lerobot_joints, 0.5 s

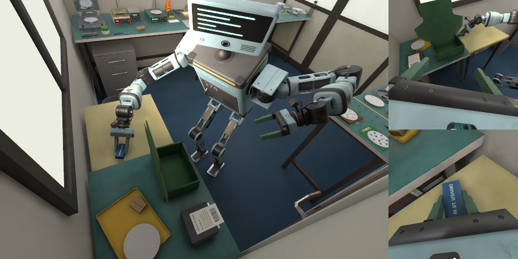R joints 83 37 -58 80 -116 42 -8, 698 -177 -22, 59 48 -65, 64 -77 2, 41. L joints 91 134 -53 139 -14 41 -83, 333 347 286, 60 -64 -48, -80 -54 -28, 110. Torso joints 335. Base. Camera 914 427 828, -54 -38 -75, -65 75 9
{"right_j1.pos": 83.4, "right_j2.pos": 36.5, "right_j3.pos": -57.8, "right_j4.pos": 80.1, "right_j5.pos": -115.8, "right_j6.pos": 41.8, "right_j7.pos": -7.7, "right_grip.pos": 38, "left_j1.pos": 91.2, "left_j2.pos": 133.8, "left_j3.pos": -52.9, "left_j4.pos": 138.9, "left_j5.pos": -13.5, "left_j6.pos": 40.8, "left_j7.pos": -82.8, "left_grip.pos": 100, "t1.pos": 335.3, "forward.pos": 0.0, "left.pos": 0.0, "turn_left.pos": 0.0}

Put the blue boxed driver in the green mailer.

{"right_j1.pos": 86.3, "right_j2.pos": 38.0, "right_j3.pos": -56.6, "right_j4.pos": 84.2, "right_j5.pos": -115.8, "right_j6.pos": 46.5, "right_j7.pos": -4.5, "right_grip.pos": 35, "left_j1.pos": 91.2, "left_j2.pos": 133.8, "left_j3.pos": -52.9, "left_j4.pos": 139.0, "left_j5.pos": -13.5, "left_j6.pos": 40.8, "left_j7.pos": -82.8, "left_grip.pos": 100, "t1.pos": 335.4, "forward.pos": 0.0, "left.pos": 0.0, "turn_left.pos": 0.0}
